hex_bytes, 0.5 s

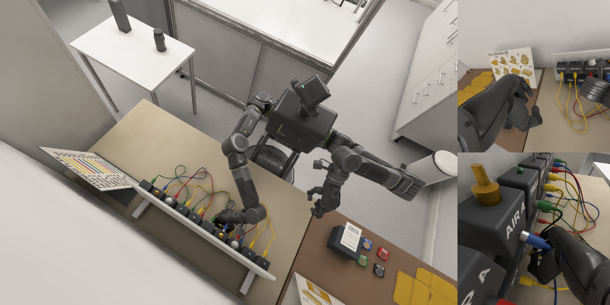R 60 1062 117, -21 86 -46, -82 10 56, 1, tips 17 36 102, 18 60 110, 6 45 63, -10 42 57, -22 41 51. L 378 783 177, -28 96 -3, -6 1 100, 12, tips 17 -28 106, 17 -66 108, 7 -44 74, -10 -40 66, -21 -39 59. Base. Camera 1105, 8 89 44, 100 -9 0

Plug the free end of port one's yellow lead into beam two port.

7C47F67F2800800800F617E46E488D7C294B8A08007E486C8077F08548057EE8588047F8806800800800DF9800800800800800800800800800800800800800800800800800800
